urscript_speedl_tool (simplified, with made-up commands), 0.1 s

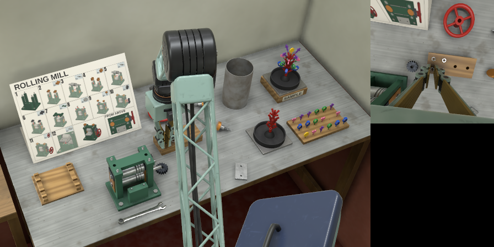R -7 1555 1317, 0 100 0, 89 0 45, 12. Base. Camera 1611, 3 74 67, 100 -4 0

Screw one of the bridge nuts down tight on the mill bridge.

speedl(in_tool([-0.025, -0.047, -0.130, 0.00, 0.00, -0.81]), a=5)
rq_move(255)
set_base([0.000, 0.000, 0.00])
